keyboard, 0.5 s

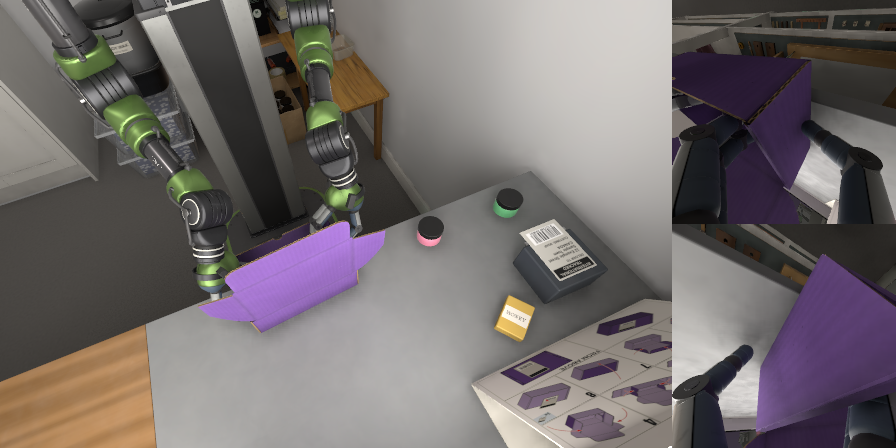R -255 729 297, 36 91 -20, 58 -5 81, 68, tips 0 -43 145, 12 42 147, -12 42 146. L -68 707 425, -31 76 -57, 86 48 16, 42, tips 0 28 144, 12 -33 146, -12 -29 146. Base. Camera 753, -7 83 56, 100 8 0

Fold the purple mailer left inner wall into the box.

R> z4 index 0 1 -1 L> x25 thumb 0 -4 -1 index 0 3 0 middle 0 5 0
